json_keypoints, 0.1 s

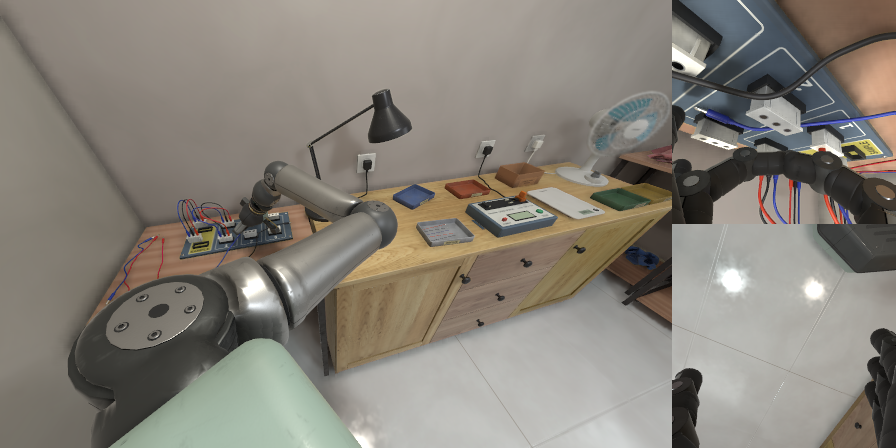R 323 -411 -5, 0 0 -100, 0 100 0, 126, tips 0 -75 145, 23 74 147, 0 74 147, -23 74 147. L 322 725 52, -19 60 -78, -95 -30 -1, 0, tips 0 7 128, 23 -81 143, 0 -4 129, -23 -82 143. Base. Head 45 38. Camera 115 60 552, 55 56 -62, 71 -71 0
{"right": {"points": [323.0, -411.4, 114.5, 322.8, -484.3, -5.6, 322.7, -338.2, -5.4], "thumb": [0.0, -75.3, 145.1], "index": [23.0, 73.6, 146.7], "middle": [0.0, 73.6, 146.7], "ring": [-23.0, 73.6, 146.7]}, "left": {"points": [343.8, 653.0, 145.5, 312.0, 722.1, 52.2, 331.1, 728.2, 52.3], "thumb": [0.0, 7.1, 127.7], "index": [23.0, -80.9, 143.5], "middle": [0.0, -4.1, 129.3], "ring": [-23.0, -81.7, 143.4]}, "base": [0.0, 0.0, 0.000], "head": [0.786, 0.664]}

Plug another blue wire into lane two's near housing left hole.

{"right": {"points": [322.9, -411.3, 114.3, 322.7, -484.4, -5.7, 322.7, -338.3, -5.6]}, "left": {"points": [342.8, 654.7, 141.1, 311.1, 723.9, 47.8, 330.1, 729.9, 48.0], "thumb": [0.0, -6.3, 118.7], "index": [23.0, -79.0, 144.4], "middle": [0.0, 17.4, 112.8], "ring": [-23.0, -79.6, 144.0]}, "base": [0.0, -0.1, 0.000]}
